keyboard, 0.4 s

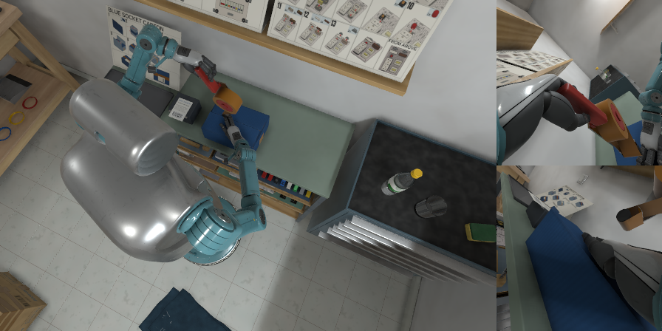R -88 1174 581, -13 90 41, -28 -43 86, 31, tips 54 105 73, 26 147 93, 4 156 99. L -150 802 627, 48 87 -12, -84 50 21, 13, tips 15 -31 124, 26 -60 126, 4 -59 124. Base. Camera 2072, -1 94 34, 100 1 0

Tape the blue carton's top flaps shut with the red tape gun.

R> f2 x4 thumb 1 0 0 index 1 -3 3 middle 0 -1 1 L> d21 f5 s16 e7 l3 x13 thumb 1 0 0 index -1 0 -1
